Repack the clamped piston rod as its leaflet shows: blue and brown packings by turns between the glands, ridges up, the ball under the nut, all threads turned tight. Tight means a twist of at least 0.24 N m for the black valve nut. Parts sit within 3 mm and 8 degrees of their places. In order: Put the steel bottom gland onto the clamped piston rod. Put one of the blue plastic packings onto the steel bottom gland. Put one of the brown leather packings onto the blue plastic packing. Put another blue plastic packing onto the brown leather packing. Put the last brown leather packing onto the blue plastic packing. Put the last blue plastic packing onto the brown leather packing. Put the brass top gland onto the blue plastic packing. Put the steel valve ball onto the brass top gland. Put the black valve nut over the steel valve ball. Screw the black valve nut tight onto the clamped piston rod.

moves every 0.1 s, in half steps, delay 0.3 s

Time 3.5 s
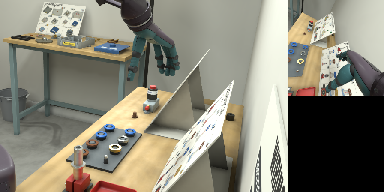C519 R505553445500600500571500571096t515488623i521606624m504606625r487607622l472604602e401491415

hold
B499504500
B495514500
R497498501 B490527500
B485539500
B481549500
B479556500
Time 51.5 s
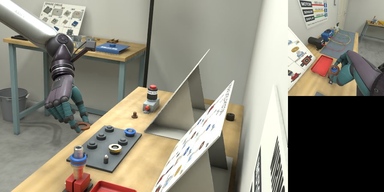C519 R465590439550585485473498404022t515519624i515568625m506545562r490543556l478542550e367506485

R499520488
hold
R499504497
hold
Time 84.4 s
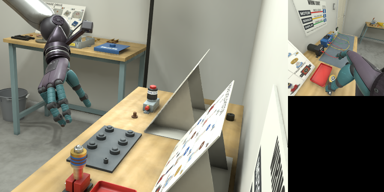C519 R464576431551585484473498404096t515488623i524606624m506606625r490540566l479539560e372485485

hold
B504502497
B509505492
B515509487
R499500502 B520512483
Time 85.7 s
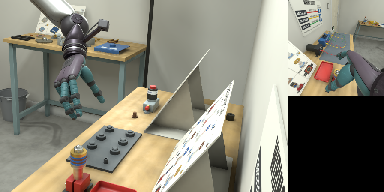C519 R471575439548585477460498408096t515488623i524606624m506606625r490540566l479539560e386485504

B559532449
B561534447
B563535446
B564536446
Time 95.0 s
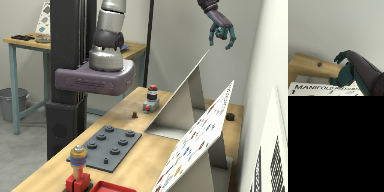C519 R580555581498600500587502450056t515511624i524582625m506582625r490540566l478539559e478470570

R499496493501420498500
R501498494501424498500
R501498494501426498500
R502498496501422498500
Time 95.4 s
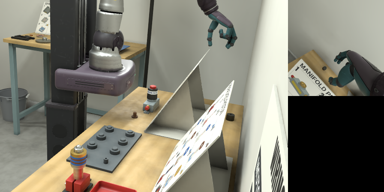C519 R579555582498600500600502500056t515511624i524582625m506582625r490540566l478539559e473469561

R501496498501414498500e539502500
R500496500503404497500
R498496499503392497500
R498496499503376497500
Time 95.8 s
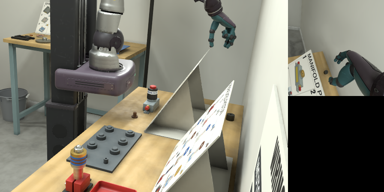C519 R580555581498600499591502541056t515511624i524582625m506582625r490540566l478539559e475469561

R500496500503382499500
R499498497504418500500
hold
R495498496502484501500
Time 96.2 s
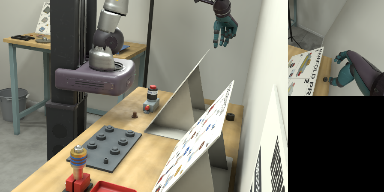C519 R580555581500600498553501585056t515511624i524582625m506582625r490540566l478539559e485470561

R495498498
hold
R499500497
R510500491499496497500
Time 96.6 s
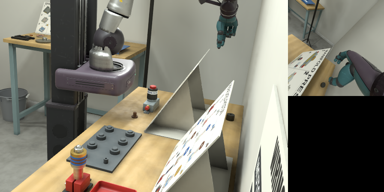C519 R580555581500600500528500596056t515511624i524582625m506582625r490540566l478539559e493472561

R525500483499492493500
R543500471497484483500
R558504462495478476500
R564512459495472472500
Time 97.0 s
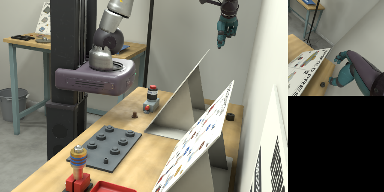C519 R581555581501600500527500596056t515511624i524582625m506582625r490540566l478539559e494472561

R563524458497470468500
R554544463499468467500
R542564469499468467500
R528584477500472470500
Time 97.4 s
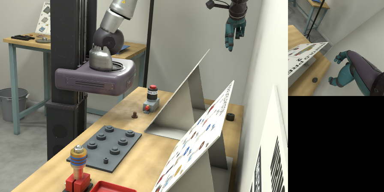C519 R591556575513599498515500599056t515511624i524582625m506582625r490540566l478539559e500474560

R513598486500476476500
R504608491501484483500
R499612497e552530492
R497614497e554534496
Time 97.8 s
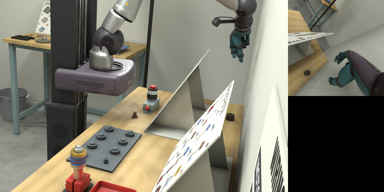C519 R598567571530595502498499600056t515511624i524582625m506582625r490540566l478539559e508478557

R496614498
R496614498
R496614498
R496614498
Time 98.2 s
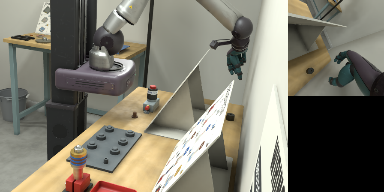C519 R599584570535594504493499600056t515511624i524582625m506582625r490540566l478539559e516482555

R496612498
R496604498e556554488
R496592498
R498572499
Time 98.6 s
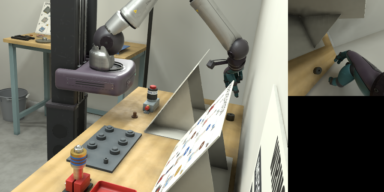C519 R599603570535594504493499600056t515511624i524582625m506582625r490540566l478539559e526489553

R498552499
R498532499
R498516499
hold
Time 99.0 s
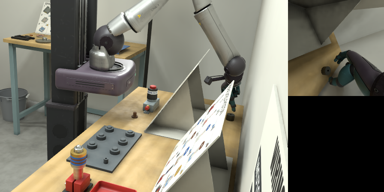C519 R599617570535594504493499600056t515511624i524582625m506582625r490540566l478539559e534497551

hold
R496500498
hold
hold
